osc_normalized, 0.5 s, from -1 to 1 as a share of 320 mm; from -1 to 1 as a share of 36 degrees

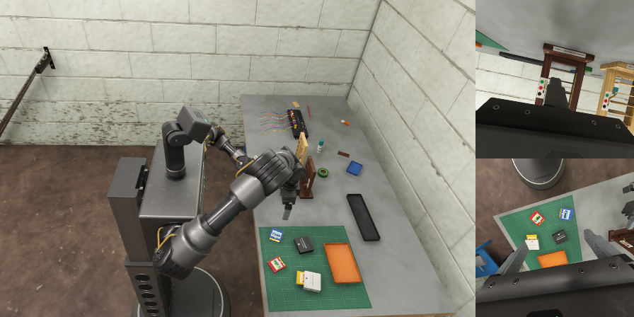R 453 58 307, 0 0 -100, 0 100 0, 110. L 572 379 86, 91 1 -42, -2 100 0, 0. Base. Camera 196 -742 1331, 5 72 -69, 100 -1 6

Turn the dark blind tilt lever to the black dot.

[0.000, 0.000, 0.000, 0.000, 0.000, 0.000, -1.00, 0.139, -0.058, -0.043, 0.000, 0.000, 0.000, 0.99, 0.000, 0.000, 0.000]
